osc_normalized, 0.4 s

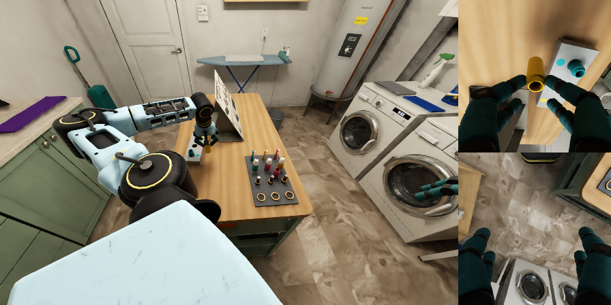R 565 -71 287, 0 0 -100, 0 100 0, 112, tips 19 -66 131, 19 66 131, -19 66 131, -19 -66 131. L 284 582 128, 11 27 -96, -92 38 0, 21, tips 19 20 131, 19 -17 131, -19 -26 131, -19 26 131. Base. Head 59 45. Camera 94 71 596, 36 60 -71, 86 -52 0

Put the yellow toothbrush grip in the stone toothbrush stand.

[0.000, 0.000, 0.000, 0.000, 0.000, 0.000, -1.00, 0.000, 0.000, 0.000, 0.000, 0.000, 0.000, 0.000, 0.000, 0.000, 0.000, 0.000, 0.000, 0.038, 0.571, -0.045, 0.008, 0.004, -0.097, 0.89, 0.000, 0.000, 0.000, 0.000, 0.000, 0.000, 0.000, 0.000, 0.000, 0.000, 0.000, 0.000, 0.000, 0.000, 0.000, 0.000, 0.000]
